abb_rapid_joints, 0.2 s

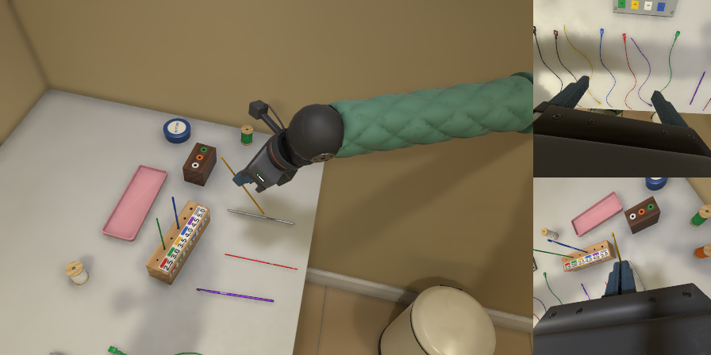R joints -19 104 22 119 83 -57 48, 713 -516 136, 57 4 -82, -10 -99 -11, 2. L joints 103 26 -85 106 104 -97 81, 680 -41 184, 0 0 -100, 0 -100 0, 110. Torso joints 461. Camera 539 -90 753, 17 -58 -80, -93 -37 7
T_ROB_R: MoveAbsJ [-18.7,104.3,22.4,118.7,83.3,-56.8,47.9], vmax, fine, tool0;
T_ROB_R: g_MoveTo 2.1;
T_ROB_L: MoveAbsJ [102.9,25.9,-84.7,105.7,103.9,-97.1,81.2], vmax, fine, tool0;
T_ROB_L: g_MoveTo 110.0;
Set_torso [460.7];

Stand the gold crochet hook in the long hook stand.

T_ROB_R: MoveAbsJ [-20.7,105.2,24.1,122.4,72.9,-49.8,55.2], vmax, fine, tool0;
T_ROB_R: g_MoveTo 0.5;
